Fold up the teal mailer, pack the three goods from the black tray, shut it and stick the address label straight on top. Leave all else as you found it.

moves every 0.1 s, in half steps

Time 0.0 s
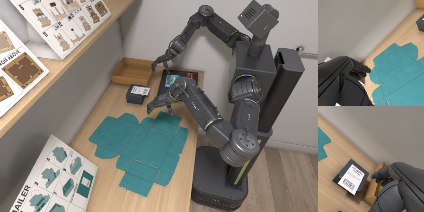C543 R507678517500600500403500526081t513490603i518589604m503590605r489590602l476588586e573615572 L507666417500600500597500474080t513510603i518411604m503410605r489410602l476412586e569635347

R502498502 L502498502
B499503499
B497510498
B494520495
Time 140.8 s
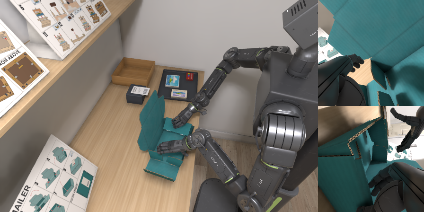C543 R531723450438576519463493407033t514516605i515567606m503556604r489552602l477555592e609648506 L522715396488599503597512479080t512531589i518390590m504389591r489390588l474396571e592688328

R499512503 L502544512501500502500
R499510503 L504550511
R501506502 L503544507
L503530501
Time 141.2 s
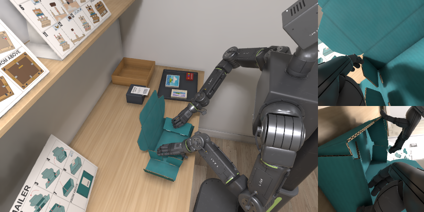C543 R531723450438576519463494407033t514516605i515567606m503556604r489552602l477555592e609648507 L523723397487599503597513479080t512531588i518390590m504389591r489389588l474395570e594688329

R500508500 L500520500
Rt499511498m500499501 L499514498t501500501
Rt499510498m500500501
Rt499508499i502490499
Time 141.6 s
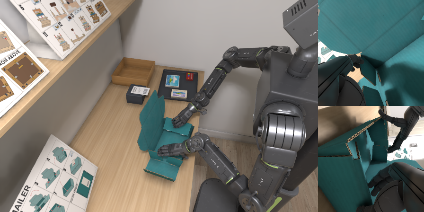C543 R531723450438576520463494407033t514516605i515567606m503556604r489552602l477555592e608647507 L523724397489599503597512479080t512532588i518390590m504389591r489389588l474395570e594688329

Ri502491499
Rt499507499 Lt502499501
hold
Rt499506499i502492499m500501501 Lt501494506i500506505m500506505r500506505l502505506
L497506497499498503500t500489509i500511509m500512509r500512509l502510510
L495504498498498501500t500488510i500512509m500513509r500512509l502511510
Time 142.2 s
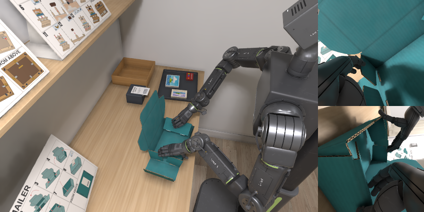C543 R531723450438576520463494407034t514515605i516567606m503557605r489552602l477555592e608647507 L523723397489599502597511479080t512530590i518397596m504393595r489397594l476402578e594688329

Rt499507499 L495504498499500498500t501495506i500507505m500510506r500506504l501503503
Rt499508499i502491499 L493504498499500496500t501496502i500499498m500500498r500501500
Rm501500500 L495502498498500494500t501498500i500497497
L495500498499500492500t501496501i500501500m500501500
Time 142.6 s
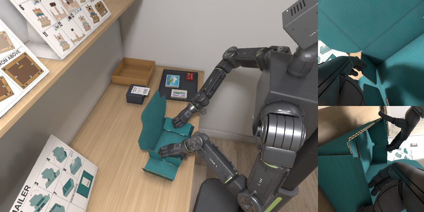C543 R531723450438576520463494407034t514515605i516566606m503557605r489552602l477555592e608647507 L523723397491600501597509479080t512528592i518399596m503395595r489400596l476402578e593689330

L495500498499500492500t500492505i500503502r500504503l500504503
Rm500499500 L496500500499500492500
Rt499509499
Ri502491499 Lt500495502i500501501m500503502l500501501
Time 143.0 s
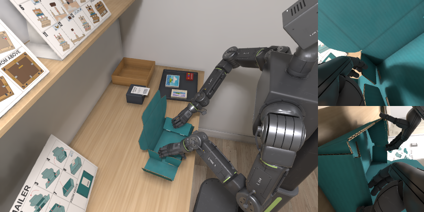C543 R531723450438576520463494407034t514516605i516566606m503557605r489552602l477555592e608647507 L523723397494600501598506479080t512524596i518402598m503398597r489404599l477406581e592689330

Lt501495502i500501501l500501501
Lt501495502i500502501m501503502r500501501
Rt499508499 Lt501496502i500503501m501503502r500502501l500502502
Rt498507499 Lt501496503i500503502m501504503
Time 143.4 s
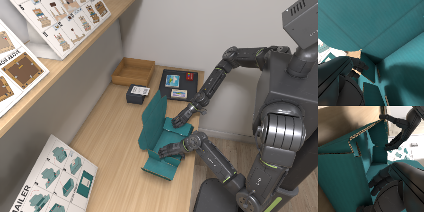C543 R531723450438576520463494407034t514516605i516566606m503557605r489552602l477555592e608647507 L523723397494600501598506479080t512519598i517405600m503399598r489405600l476408583e592689330

Ri502492499 Lt501495503i500503502r500502501l500502501
Rt498506499 Lt501493503i500504502m500505503r500502501l500502501
Lt502490504i500505502m500506503r500503502l500502501
Lt502489504i500505502m500506503l500502501
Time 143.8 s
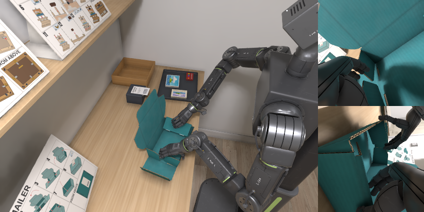C543 R530723450438576520463494407034t514515605i516566606m503557605r489552602l477555592e608647507 L523723397495600501598505479080t511516600i517409602m503405601r489408601l477410584e592689330

Rt499507499 Lt501489504i500505502m500505502r500503501l500502502
Lt501488504i500505502m500504502r500503501l500502502
Rt499508499 L501492497t502510496i500488495m500493497r500493496l500491493
L503478497t503519489i500481490m500486492r500483490l499488490
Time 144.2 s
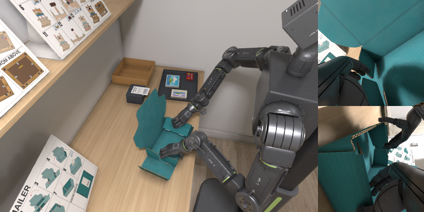C543 R530723451438576520463494407033t514516605i516566605m503557605r489552602l477555592e608647507 L522723397495600501598505479080t512514601i517407602m503405601r489407600l477408583e592689330

R502506499 L497466499499502496500t501525481i500479487m500483489r500481487l498486487
Rt499507499 L478464504497508488500t500514488m500488491
L465472509495512483500t499505495i500494494r500493494
L469488508496510484500t500501499
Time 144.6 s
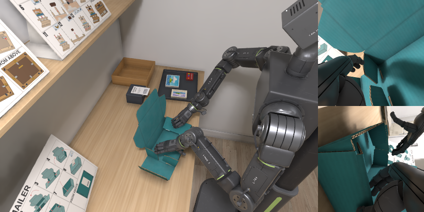C543 R530723451438576520463494407033t514516605i516566605m503557605r489552602l477555592e608647507 L519717398502600499597498475080t513531589i517391590m503390591r489390589l475398574e587689332

L485498506498506490500l499497496
hold
hold
L501500497
Ll499497497
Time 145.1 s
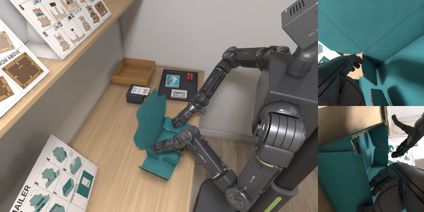C543 R530723451438576520463494407033t514516605i516566605m503557605r489552602l477555592e608647507 L518718398505600499596495473080t513531589i517390590m503390591r489389588l475397573e583689334

hold
hold
hold
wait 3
L503498497
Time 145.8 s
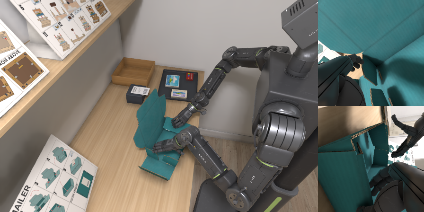C543 R530723451438576520463494407033t514516605i516566605m503557605r489552602l477555592e608647507 L518718398505600499596495473080t513531589i517390590m503390591r489389588l474395570e583689334

hold
hold
hold
L499512496499502498500
L497522493500504500500
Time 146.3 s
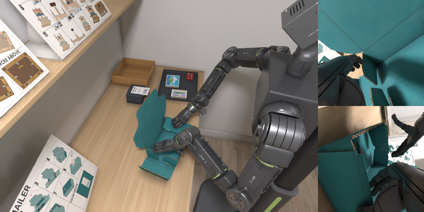C543 R530723451438576520463494407033t514516605i516566605m503557605r489552602l477555592e608647507 L518718398505600498596495473080t513531589i517390590m503390591r489389588l474395570e584689333

L499526492501504502500
L502522495501502504500
L509518496502502506500
L514518497504500509500
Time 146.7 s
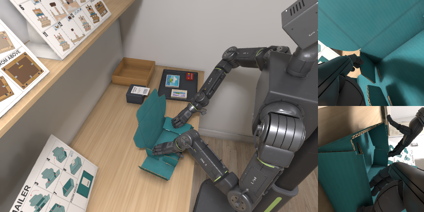C543 R530723451438576520463494407033t514516605i516566605m503557605r489552602l477555592e608647507 L518722397503600499596497471080t513531589i517390590m503388590r489389588l474395570e585689331

L516520498504500509500
L519522499504500509500
L519522499501500508500m500505503
L517522500m500505504
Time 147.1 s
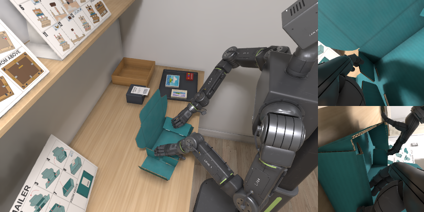C543 R530723451438576520463494407033t514516605i516566605m503557605r489552602l477555592e608647507 L520724397496600501596505471080t513531589i517390590m503386588r489389588l474395570e590688329

L513516499501500502500m501506505
L509512501m501506505
L504510500m501507505
hold
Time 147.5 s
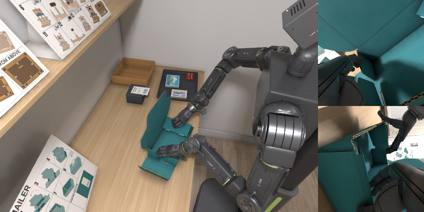C543 R530723451438576520463494407033t514516605i516566605m503557605r489552602l477555592e608647507 L522726397493600502596507471080t513531589i517390590m503389590r489389588l474395570e592688328

hold
hold
Lt490493506
Lt491485511
Lt492481511
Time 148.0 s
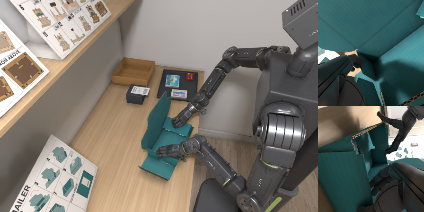C543 R530723451438576520463494407033t514516605i516566605m503557605r489552602l477555592e608647507 L522726397493600502596508471080t506526594i517390590m503389591r489389588l474395570e592688328

Lt496482508
Lt494479506
Lt494484503
Lt497491502
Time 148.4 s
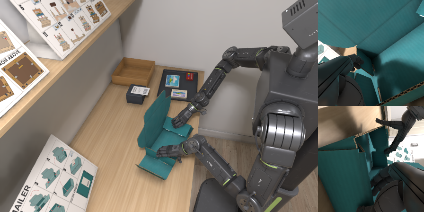C543 R530723451438576520463494407033t514516605i516566605m503557605r489552602l477555592e608647507 L522727397494600501596506471080t499506602i517390590m504392593r489389588l474395570e592688329

Rt499507499i502492500 Lt499494501
Lt501494502
Lt502493502
Rt499506499 Lt503492502m500501500
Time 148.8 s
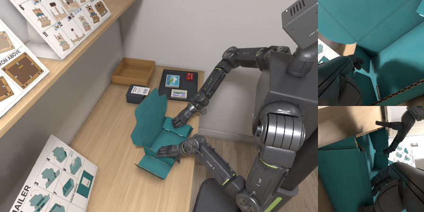C543 R530723451438576520463494407032t514516605i516566606m503556605r489552602l477555592e608647507 L522727397495600501596505471080t498501603i517390590m504393594r489389588l474395570e591688329

Lt503492502
hold
Rt499505499i501493499m500501500 Lt502494501
hold
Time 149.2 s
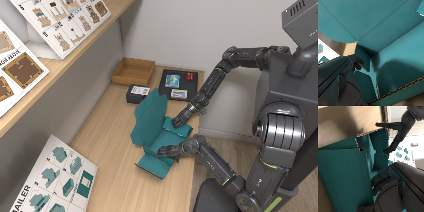C543 R530723451439576520463494407032t514516605i516565606m503557605r489552602l477555592e608647507 L522727397495600501596505471080t499495604i517390590m504394594r489389588l474395570e591688329

Lt502495501
Lt502495501
Rt500506499 L500494500t507525494m500495497
Rt500507499m500499500 L500480500t516547476
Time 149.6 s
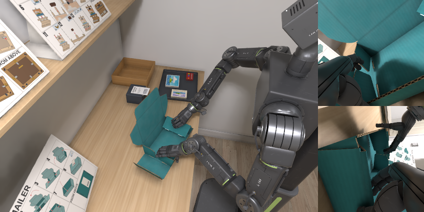C543 R530723451439576520463494407033t513516605i516565606m503557605r489552602l477555592e608647507 L522726397495600501596505471080t501496604i517390590m504394593r489389588l474395570e591688329

L500464500t516545475
Rt500508499i502493499 L496450501t508520487
L487450505499502498500t500502498
L466462511497506493500t497500500
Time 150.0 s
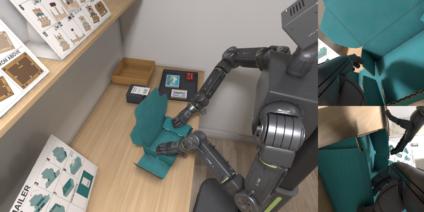C543 R530723451439576520463494407032t514516605i516565606m503556605r489552602l477555592e608647507 L521719398495600501596505471080t515532589i517390590m504390591r489389588l474395570e590689330

L447474518496510489500
L436482523495514487500
L442488521497512488500
L462500513498508490500
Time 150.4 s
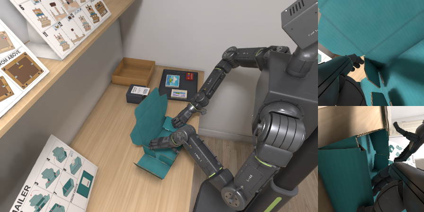C543 R530723451439576520463494407032t514516605i516565606m503556605r489552602l477555592e608647507 L512716401502600499594498465080t513532589i517390590m504389591r489389588l474395570e578688335

L484510504
L497510499499502496500
Ri501492499 L501506497
L501502497500500500500
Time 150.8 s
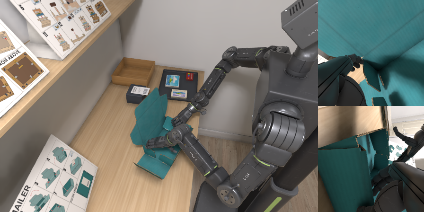C543 R530723451439576520463494407032t514516605i516565606m503556605r489552602l477555592e608647507 L510717402505600498593494463080t513532589i517390590m504389591r489389588l474395570e575688337

hold
hold
L500510500
L500518500
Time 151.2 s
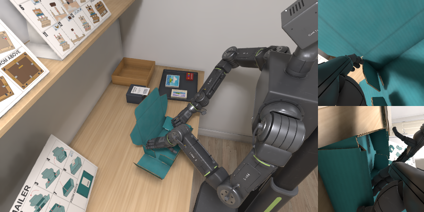C543 R530723451439576520463494407032t514516605i516565606m503556605r489552602l477555592e608647507 L510718402505600498593495463080t513532589i517390590m504389591r489389588l474395570e576688336

L502522499
L505518496
L510514494501502502500
L512510491501502504500
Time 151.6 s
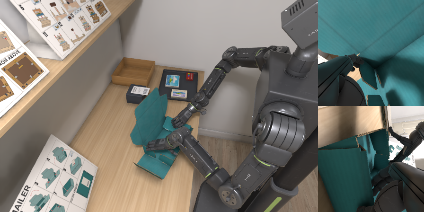C543 R530723451439576520463494407032t514516605i516565606m503556605r489552602l477555592e608647507 L510721402504600498593496463080t513532589i517390590m504388589r489389588l474395570e577688336

R502500499 L513510490501500504500
R502496499 L514510492502500506500m500503502
R502494499 L514512492
R501492497 L514514492501500504500m499506504
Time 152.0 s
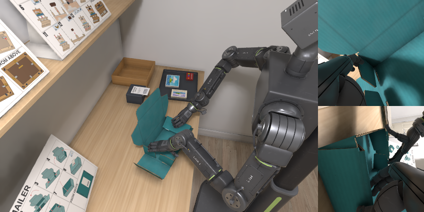C543 R531723451439577520463494407031t514517605i517564606m503556605r489552602l477555592e608647507 L512723401500600499593499462080t513532589i517390590m504385588r489389588l474395570e580688333

Rt499506499i501493499 Lm499507504
Lm500508505
Rt499505500i501495500 L503506497m500508505
Lm500507505
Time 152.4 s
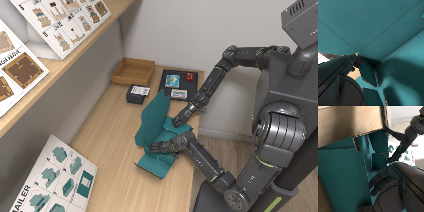C543 R531722451439577520463494407030t514517605i517562606m503556605r489552602l477555592e608646507 L513723400499600500593501463080t513532589i517390590m503388589r489389588l474395570e582688332

Rm500501500 Lm500507505
Lm500507505
hold
Rt499505499
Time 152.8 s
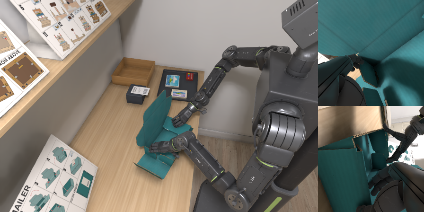C543 R531722451439577520463494407031t514517605i518562606m503557605r489552602l477555592e608646507 L513723400498600500593501463080t513532589i517390590m503390591r489389588l474395570e582688332

Lm501506504
Lt500497503i500503503m501506504r500504503l501502503
Lt500495505i500504505m501506505r500505504l502503504
Li500504504m500505504r500505504
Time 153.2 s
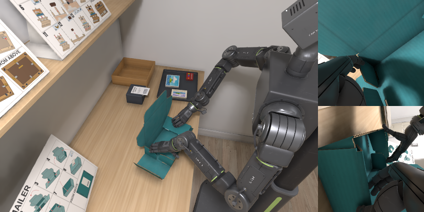C543 R531722451439577520463494407031t514517605i518562606m503557605r489552602l477555592e608646507 L513723400498600500593502463080t513530591i517393593m503391592r489393591l475397573e582688332

Lt500500499i500506504m500505504r500505504l502504505
Ri500497499 Lt500502498m500506504
hold
hold
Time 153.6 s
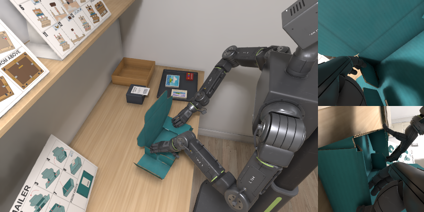C543 R531722451439577520463494407031t514517605i517562606m503557605r489552602l477555592e608646507 L513723400498600500593502463080t513531589i517398596m503392593r489397594l476400576e582688332

Lm500506504
Lt500499500i500499499m500501500
Lt500490506i500505502m500504501
Lt500481511i500511505m500507503
Lt500480512i500512505m501509504r500503502l500502502
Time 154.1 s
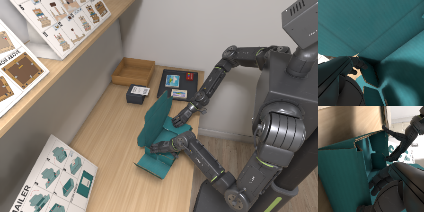C543 R531722451439577520463495407031t514517605i517562605m503557605r489552602l477555592e608646507 L513723400499600500593501463080t513523594i517405599m503392592r489397594l476401576e582688332

L499506498499500498500t500487508i500505503m501507504
L497506499500500500500t500495503r500504503l500503503
L494506500501500502500t500501499i500496499m500506504r500504502l500503503
L489504500501500504500t500504498i500496499m500506504r500504502l500504503
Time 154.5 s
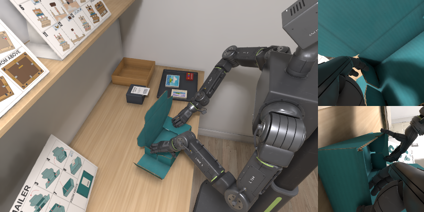C543 R531722451439577520463495407030t514517605i517562605m503557605r489552602l477555592e608646507 L512723400497600500593503462080t513518598i517406600m503394593r489402597l476404580e582688332

L489504500503500503500t500502499i500498500m500506505r500504502l500504503
Lt500500501i500500501m500506505r500503502
Lt500497501i500502501l500502501
Lt500496502i500503502m500506504r500502502l500502501
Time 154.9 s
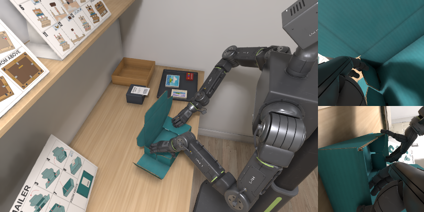C543 R531722451439577520463495407030t514517605i517562605m503557605r489552602l477555592e608646507 L511723401495600502593506463080t512519598i517406601m503396596r490405599l476408583e582688332

Lt500496502i500503502r500503502l500502502
Lt500499501i500502501
Lt501500500i501500500
Lt501501499i500499499
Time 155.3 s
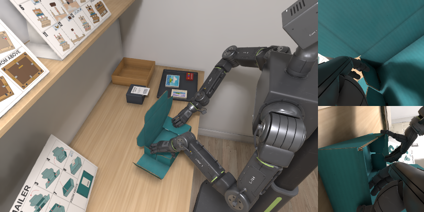C543 R531722451439577520463495407030t514517605i517561605m503557605r489552602l477555592e607646507 L511723401495600502593506462080t512519598i518408602m503396596r490408601l476410584e582688332

Lt501502499i500498499m500505503
Lt500502499
Lt500502499i500498499
R499504498502504499500
R499510498502508499500
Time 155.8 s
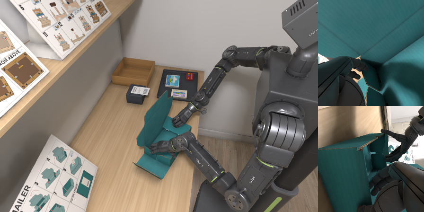C543 R531722451439577520463495407029t514518605i517561605m503557605r489552602l477555592e607646507 L511723401494600502593506463080t512522597i518405601m503397597r490408601l476410584e582688332

R497516499504512499500
R498520501504514499500
R496522501504516499500
R497522499506516498500
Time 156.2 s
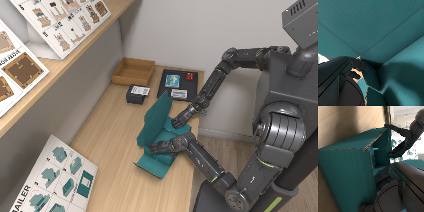C543 R530725451442577526455497411028t513519605i517560605m503557605r489552602l477555592e607649505 L511723401494600502593506463080t512522596i518405600m503396597r490408601l476410584e582688332

R496520500506516498500
R497520499506516498500
R497518499504514499500
hold
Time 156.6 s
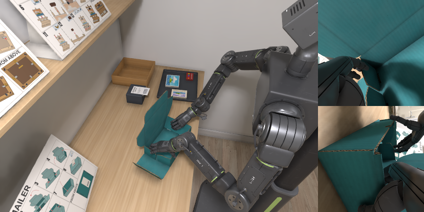C543 R530729451445577534447500415027t513519605i517560605m503557605r489552602l477555592e606652503 L511723401494600502593506463080t512522596i518405600m503396597r490408601l476410584e582688332

R500504500
hold
hold
R504504509t501505499i500498500m500499500 L499508498
R507506517t502516496i500493499m500496499r500499500 L497508499
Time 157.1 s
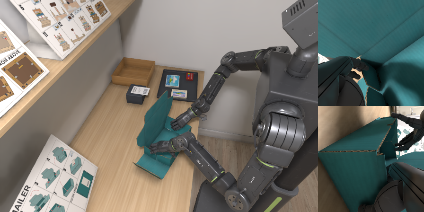C543 R530729452446577535446500416026t513520604i517560605m503557605r489552602l477555592e606653503 L511723401494600502593506463080t512522596i518405600m503397597r490408601l476410584e582688332

R507508517t503526491i500486497m500493498r500498499 L497508499499502496500
R504508511t504530487i499479494m501490496r500496499 L497508499
Rt504526489m501489496r501495498
R500506504i499479493m501488495r501493498l500498500
